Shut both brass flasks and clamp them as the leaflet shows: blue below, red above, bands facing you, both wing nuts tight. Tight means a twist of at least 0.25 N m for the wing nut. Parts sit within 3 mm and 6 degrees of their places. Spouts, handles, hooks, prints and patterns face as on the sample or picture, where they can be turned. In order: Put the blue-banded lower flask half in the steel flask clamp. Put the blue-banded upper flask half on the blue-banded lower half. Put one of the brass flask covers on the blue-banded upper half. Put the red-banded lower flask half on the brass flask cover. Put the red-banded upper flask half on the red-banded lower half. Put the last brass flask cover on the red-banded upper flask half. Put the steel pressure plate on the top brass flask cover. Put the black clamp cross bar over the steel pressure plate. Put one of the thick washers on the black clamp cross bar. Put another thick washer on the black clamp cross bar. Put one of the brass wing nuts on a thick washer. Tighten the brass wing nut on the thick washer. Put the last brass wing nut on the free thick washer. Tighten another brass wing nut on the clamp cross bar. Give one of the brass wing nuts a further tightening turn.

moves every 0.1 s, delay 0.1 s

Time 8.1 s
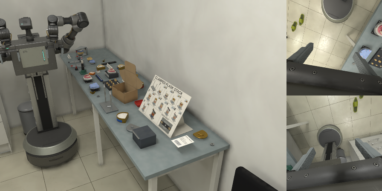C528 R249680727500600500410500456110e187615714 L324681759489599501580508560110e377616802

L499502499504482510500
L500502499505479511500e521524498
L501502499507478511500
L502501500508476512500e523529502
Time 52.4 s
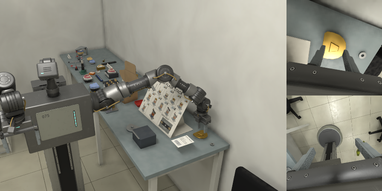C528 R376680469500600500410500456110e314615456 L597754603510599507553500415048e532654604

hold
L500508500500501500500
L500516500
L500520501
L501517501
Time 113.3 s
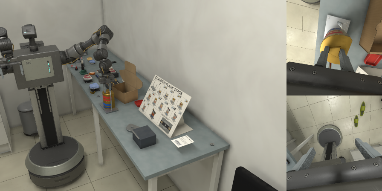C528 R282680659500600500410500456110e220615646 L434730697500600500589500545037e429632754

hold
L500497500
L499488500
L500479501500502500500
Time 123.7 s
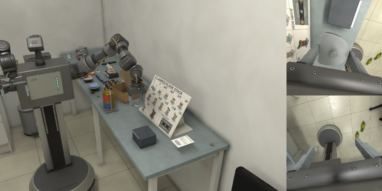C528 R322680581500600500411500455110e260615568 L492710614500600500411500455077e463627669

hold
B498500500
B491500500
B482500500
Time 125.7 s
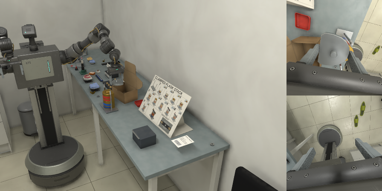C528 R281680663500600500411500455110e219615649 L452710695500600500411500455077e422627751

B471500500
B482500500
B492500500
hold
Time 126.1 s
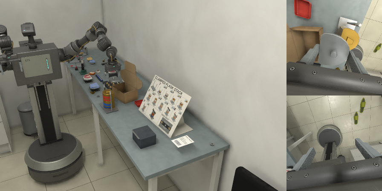C528 R275679674500600500411500455110e213615661 L446709707500600500411500455077e416627762

hold
hold
hold
hold
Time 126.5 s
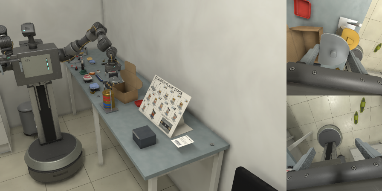C528 R275680674500600500411500455110e213615661 L446710706500600501411500455077e416627762

hold
hold
hold
hold
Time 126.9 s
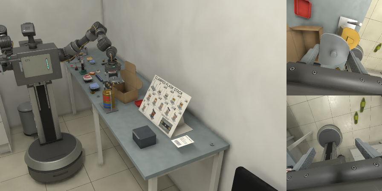C528 R275680674500600500411500455110e213615661 L446710707500600500411500455077e416627762

hold
L493503496
L487509490
L481515483
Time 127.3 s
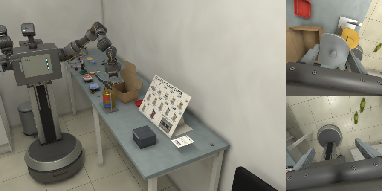C528 R275680674500600500411500455110e213615661 L445710706500600500411500455077e416627762

L477519480e505512487
L477521481e508517488
L481522485
L489519492
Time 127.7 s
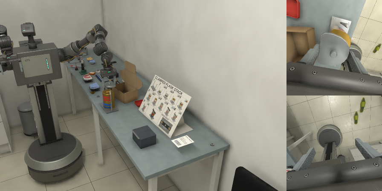C528 R275680674500600500411500455110e213615661 L437718699500600501411500455077e418632757

L495514497
L499507500
hold
hold
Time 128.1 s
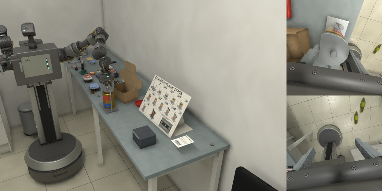C528 R275680674500600500411500455110e213615661 L434725697500600500411500455077e420636755

hold
hold
L499503500
L499508500
L499511501500501500500
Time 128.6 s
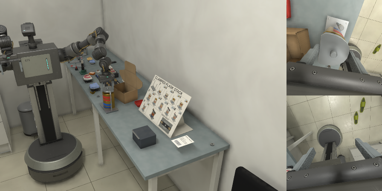C528 R275680674500600500411500455110e213615661 L434726697500600500411500455077e420636755

L500509501
L500505501
hold
hold
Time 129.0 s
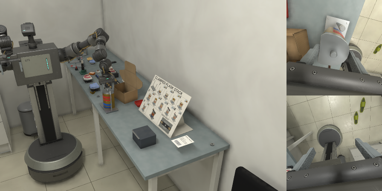C528 R275680674500600500411500455110e213615661 L434729697500600500410500455077e421638754

hold
L500499500
hold
hold
hold
L500498500
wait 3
L499498500500500500513
L499500500
hold
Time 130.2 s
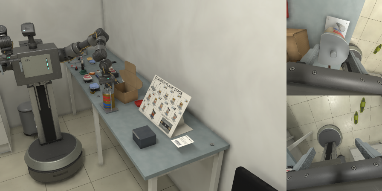C528 R275680674500600500411500455110e213615661 L434729697500600500411500455077e421638754

hold
hold
L500493501
L500481501
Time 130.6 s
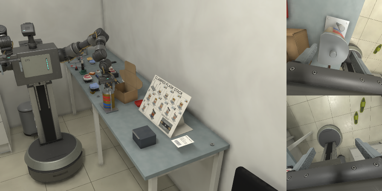C528 R275680674500600500411500455110e213615661 L434729697500600500411500455090e421638754

L500466503500499500500
L501454507500498500465
L502452519500496500500
L505458533500493500500
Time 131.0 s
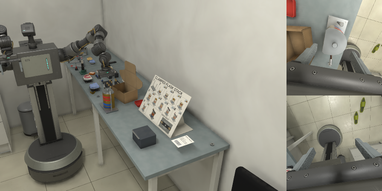C528 R275680674500600500411500455110e213615661 L434715699500600500411500454085e417631757

L508470546500491500500
L509481553500490500500
L509487557501489500500e500492551
L509489558501488500500e494489550
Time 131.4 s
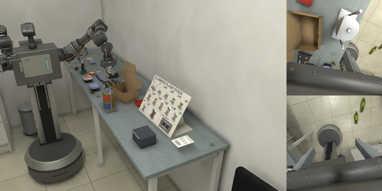C528 R275680674500600500411500455110e213615661 L437703717500600499418500443055e417625774

L508489557501488500500e488487548
L508489557501488500500e486489546
L509489557501488500500e483489543
L510489557501489500500e480487540
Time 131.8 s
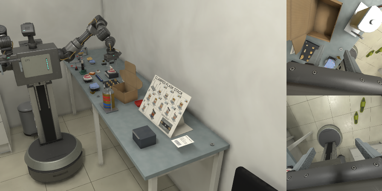C528 R275680674500600500411500455110e213616661 L441699740500600500429500430055e414621794

L509489557501489500500e479489538
L509488557501488500500e479492536
L509488557501488500500e476491531
L509488557501488499500e476492528
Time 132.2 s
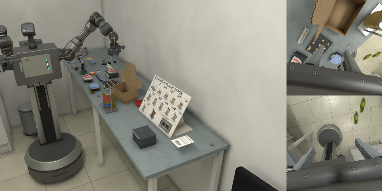C528 R275680674500600500411500455110e213615661 L445695763499600500441499419055e406617810

L509490558501488499500e480496527
L509493557500489500500e484500526
L509505552500490500500e489505524
L508522543501491500500e494507520
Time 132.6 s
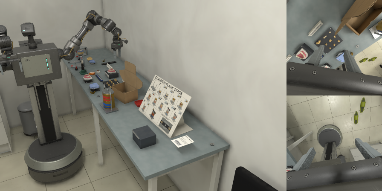C528 R275680674500600500411500455110e213615661 L449691786500600499454499411055e398616822

L505532528501494500500e501511515
L503532514
L501522504
L500510500501500499500
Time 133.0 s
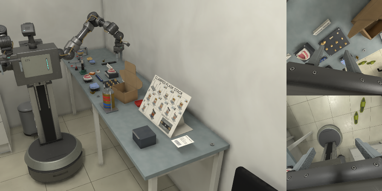C528 R275680674500600500411500455110e213616661 L450703796499600499461499408055e398621829

hold
hold
hold
B499500500
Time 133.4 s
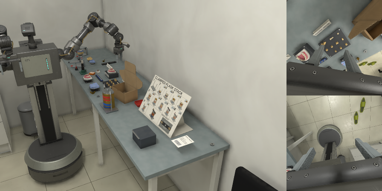C528 R275680674500600500411500455110e213615661 L450705795500600500461500408055e399622830

B491500500
B477500500
B462500500
B451500500
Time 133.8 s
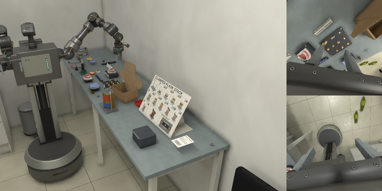C528 R273680678500600501411500455110e211616665 L448705799500600501461501408055e397622834

B444500500
B440500499
B442500499
L501500498 B447500499
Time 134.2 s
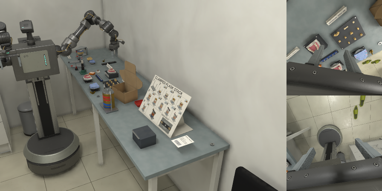C528 R261680701500600500411500455110e201615685 L437704822500600500461500408055e387622854

B458500500
B473500500
B487500501
B495500509
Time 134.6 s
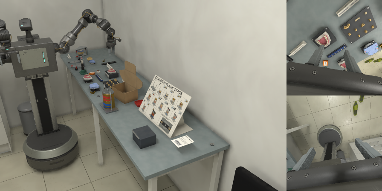C528 R253679716501600499411500455110e193615701 L429704837501600499460500408055e379622870

B494500525
L500500501 B489500545
R499498505 B485499558
R499497507 L498500508 B484499564
